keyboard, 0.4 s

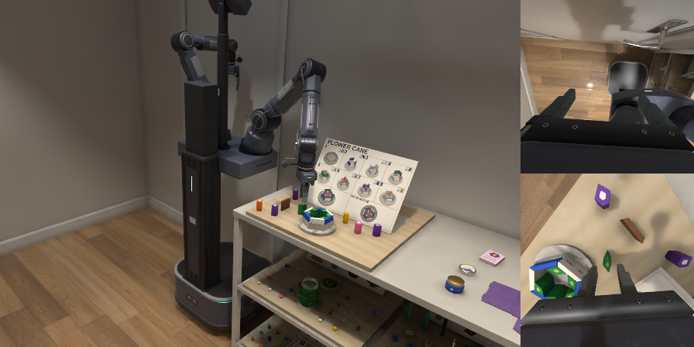R 205 679 1506, 0 100 -1, -16 1 99, 34. L -160 376 2315, 0 100 0, 74 0 -67, 110. Base. Camera 776, 1 36 93, 100 -4 0

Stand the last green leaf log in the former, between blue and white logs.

R> f25
